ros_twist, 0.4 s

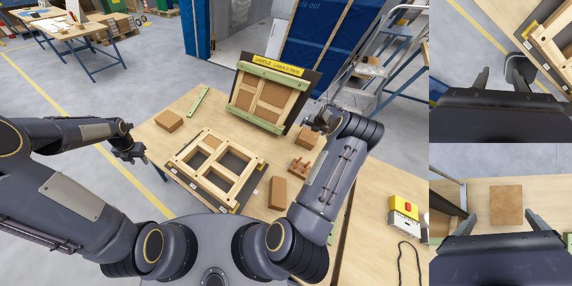R 634 -572 136, 38 -25 -89, -56 -83 0, 110. L 383 340 192, 0 0 -100, 0 -100 0, 51. Base. Head 0 53. Camera 48 -1 773, 61 0 -80, 0 -100 0

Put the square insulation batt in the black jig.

right_twist: {linear: {x: 0.003, y: -0.041, z: -0.089}, angular: {x: -0.01, y: -0.02, z: -0.09}}
right_gripper: {position: 0.110}
left_twist: {linear: {x: 0.000, y: -0.001, z: 0.000}, angular: {x: 0.00, y: 0.00, z: 0.00}}
left_gripper: {position: 0.051}
cmd_vel: {linear: {x: 0.000, y: 0.000}, angular: {z: 0.000}}
head: {pan: 0.00, tilt: 0.00}
